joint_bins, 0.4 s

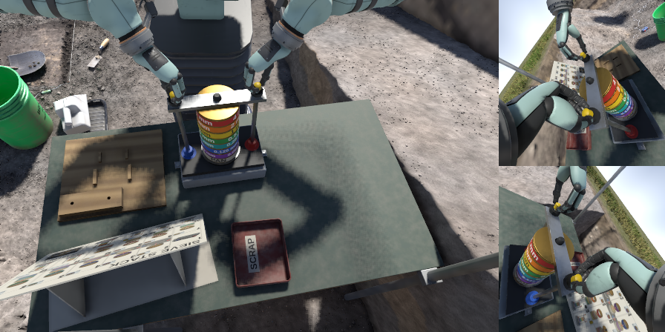R joints 88 57 -69 121 92 -70 59, 440 -40 1052, 0 0 -100, 67 74 0, 11, tips 13 28 104, 17 52 105, 3 51 105. L joints 66 76 -48 128 107 -70 31, 413 151 1053, 0 0 -100, -55 84 0, 10, tips 13 -28 104, 18 -52 105, 3 -50 105. Torso joints 268. Base. Camera 900 89 1587, -46 6 -89, 4 100 4

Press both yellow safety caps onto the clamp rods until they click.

129 128 128 128 129 127 128 0 129 131 127 128 126 128 128 127 127 129 128 128 128 129 127 128 0 129 125 127 128 131 128 128 130 127 128 128 128 128
